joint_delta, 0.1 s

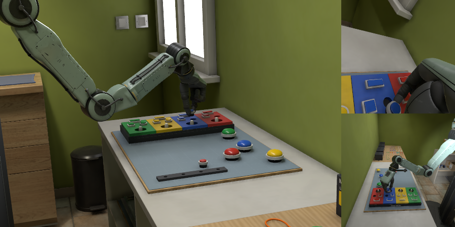R joints -31 29 92 19 -89 -28, 577 397 96, -1 -1 -100, 44 90 -1, 12, tips 20 34 148, 21 76 150, 8 54 76, -13 51 67. Torso joints 611. Base. Camera 678 -1611 572, -9 97 -24, 100 8 -5

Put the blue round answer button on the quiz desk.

R482514462490532505488t501512497i501489497m500500500r500499501 B500500500
